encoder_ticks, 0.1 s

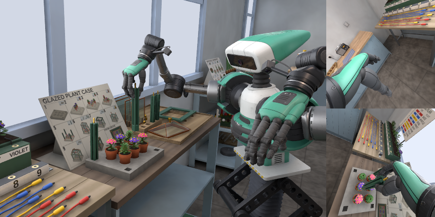R joints 93 35 -45 98 73 -99 24, 527 -108 294, -2 -1 -100, 87 50 -2, 17, tips 15 30 124, 23 62 125, 6 62 125, -10 42 56, -22 42 51. L joints 80 129 -37 123 104 -81 29, 300 484 302, 0 1 -100, -91 -42 0, 96, tips 15 12 123, 21 -106 124, 4 -106 125, -13 -107 122, -28 -104 102. Torso joints 220. Base. Camera 648 1028 550, -20 -94 -26, -98 19 5
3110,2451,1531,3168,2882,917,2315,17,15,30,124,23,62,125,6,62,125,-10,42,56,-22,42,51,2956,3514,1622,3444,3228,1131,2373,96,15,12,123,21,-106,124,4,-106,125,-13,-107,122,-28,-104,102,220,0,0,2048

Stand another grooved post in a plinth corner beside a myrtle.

3109,2362,1506,3094,2879,965,2234,2,16,46,120,22,54,123,5,54,122,-10,43,56,-22,42,51,2956,3514,1622,3444,3229,1131,2372,96,15,12,123,21,-106,124,4,-106,125,-13,-107,122,-28,-104,102,220,0,0,2048
